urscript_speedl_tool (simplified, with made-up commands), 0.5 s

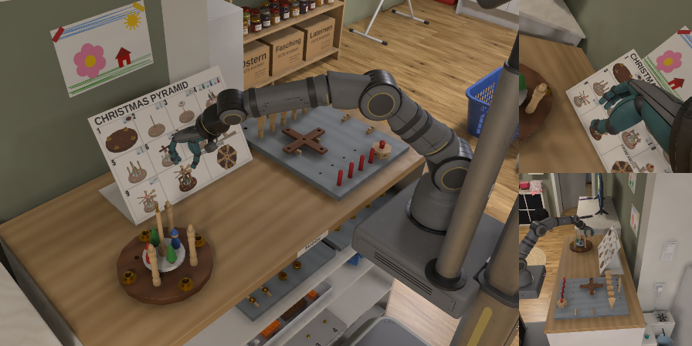R -171 774 995, -9 100 2, -92 -9 39, 30, tips 13 18 104, 20 61 105, 6 61 105. Base. Camera 971, 1 63 78, 100 -1 0

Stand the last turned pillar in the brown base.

speedl(in_tool([-0.239, 0.013, -0.014, 0.07, -0.06, 0.42]), a=5)
rq_move(160)
set_thumb([0.000, 0.000, 0.000])
set_index([0.000, 0.000, 0.000])
set_middle([0.000, 0.000, 0.000])
set_base([0.000, 0.000, 0.000])
